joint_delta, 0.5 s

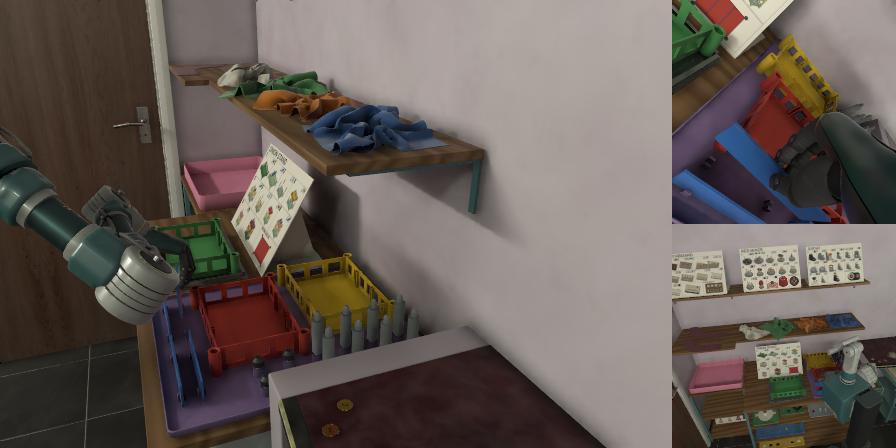R joints 35 49 -72 136 7 -108 86, 386 -158 110, 1 -19 -98, 94 -33 8, 0, tips 16 40 125, 22 55 126, 4 54 125, -13 51 122, -28 51 109. Torso joints 745. Base. Camera -66 -1144 679, 64 67 -38, 73 -69 1

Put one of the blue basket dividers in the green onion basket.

R538472501510512519438500t501517493i499489496m500497498r501497499l500500500 B500500500
